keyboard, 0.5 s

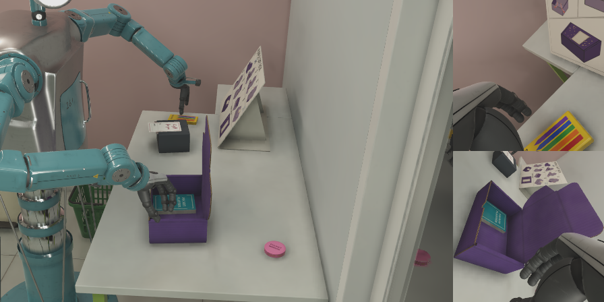R -121 769 1105, 27 96 -4, 44 -9 89, 29, tips 15 25 125, 21 68 126, 5 69 125. L -127 868 1972, 0 100 -1, -8 -1 -100, 78, tips 15 -1 124, 21 -93 126, 4 -93 125. Base. Camera 933, 2 47 88, 100 -5 0

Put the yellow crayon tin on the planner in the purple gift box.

R> x1 L> f35 w3 x10 thumb 0 -5 0 index 0 8 0 middle 0 5 0
